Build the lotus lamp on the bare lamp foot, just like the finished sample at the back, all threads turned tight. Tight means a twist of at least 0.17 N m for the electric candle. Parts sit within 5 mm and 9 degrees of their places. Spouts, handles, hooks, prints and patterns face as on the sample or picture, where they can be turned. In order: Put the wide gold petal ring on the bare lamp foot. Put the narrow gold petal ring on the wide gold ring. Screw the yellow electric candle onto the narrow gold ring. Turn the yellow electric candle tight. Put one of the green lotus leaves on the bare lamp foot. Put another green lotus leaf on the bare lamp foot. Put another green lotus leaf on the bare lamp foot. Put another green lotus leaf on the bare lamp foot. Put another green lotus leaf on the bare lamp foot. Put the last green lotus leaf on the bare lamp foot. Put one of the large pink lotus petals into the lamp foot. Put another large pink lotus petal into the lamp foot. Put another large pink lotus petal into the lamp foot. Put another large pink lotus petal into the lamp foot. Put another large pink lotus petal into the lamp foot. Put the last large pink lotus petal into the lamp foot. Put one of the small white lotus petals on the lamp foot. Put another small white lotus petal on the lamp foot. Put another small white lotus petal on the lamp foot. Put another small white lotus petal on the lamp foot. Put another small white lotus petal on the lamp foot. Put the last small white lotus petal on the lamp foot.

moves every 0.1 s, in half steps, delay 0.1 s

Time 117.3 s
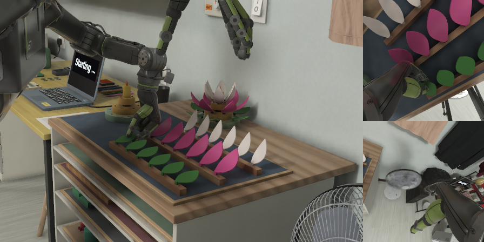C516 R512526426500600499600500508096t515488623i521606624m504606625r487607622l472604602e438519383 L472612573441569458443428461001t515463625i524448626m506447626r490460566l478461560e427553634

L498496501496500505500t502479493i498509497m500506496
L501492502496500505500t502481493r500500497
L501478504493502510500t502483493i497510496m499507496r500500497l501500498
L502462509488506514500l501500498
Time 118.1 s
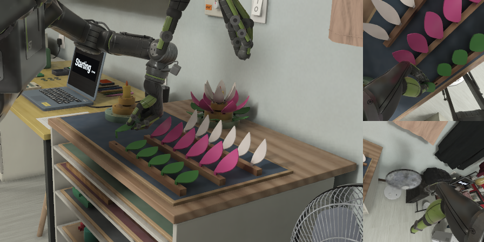C516 R512526426500600499600500508096t515488623i521606624m504606625r487607622l472604602e438519383 L471604576428558463448419474000t514460624i524449625m506447624r490460559l479460554e430552634

L480494527502550496500
L478494531502560496500
L475494534501568494500r500499499l500499499
L470494537500574493500
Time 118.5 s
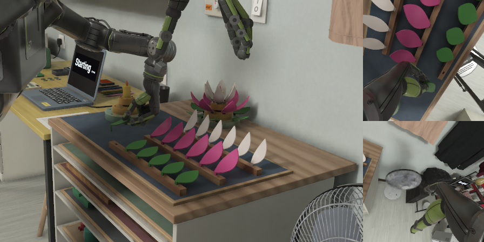C516 R512526426500600499600500508096t515488623i521606624m504606625r487607622l472604602e438519383 L466603584421561500439421501000t515460624i524449626m506447624r490459557l478459552e431549635

L467494540498576494500
L466494541498576497500r499498499l500499499
L464494539496576495500
L464494539496576495500
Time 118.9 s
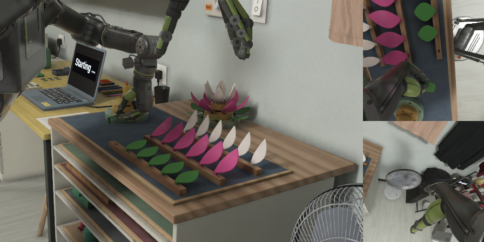C516 R511526426500600500600500508096t515488623i521606624m504606625r487607622l472604602e438519383 L460602593433564538445423532000t515460624i524449626m506447624r490458556l478458551e427546637

L464494542495576496500
L462494543493576498500
L461494544493576498500
L462494546493576498500
